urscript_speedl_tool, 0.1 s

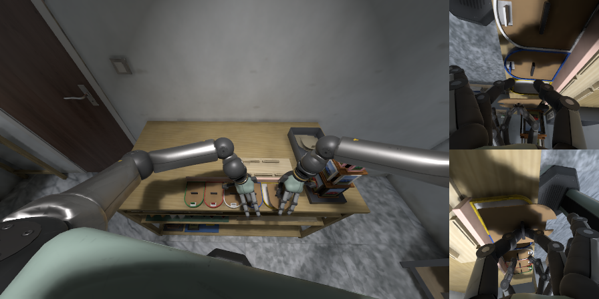R 249 655 279, -27 96 -10, 1 -11 -99, 0, tips 0 -11 143, 23 78 145, 0 7 146, -23 87 142. L 123 661 290, 39 92 -1, 2 0 100, 31, tips 0 25 145, 23 -100 132, 0 -23 146, -23 -102 129. Base. Head 11 50. Camera 741, 0 77 64, 100 0 0

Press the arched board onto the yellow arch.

speedl(in_tool([-0.024, -0.082, 0.087, -0.03, 0.05, 0.05]), a=5) # right
rq_move(255) # right
set_thumb([0.000, -0.010, 0.010]) # right
set_index([0.000, 0.000, 0.000]) # right
set_middle([0.000, 0.010, 0.010]) # right
set_ring([0.000, 0.000, 0.000]) # right
speedl(in_tool([0.003, 0.002, -0.001, 0.00, 0.00, 0.00]), a=5) # left
rq_move(193) # left
set_thumb([0.000, 0.000, 0.000]) # left
set_index([0.000, 0.000, 0.000]) # left
set_middle([0.000, 0.000, 0.000]) # left
set_ring([0.000, 0.000, 0.000]) # left
set_base([0.000, 0.000, 0.00])
set_head([0.00, 0.00])
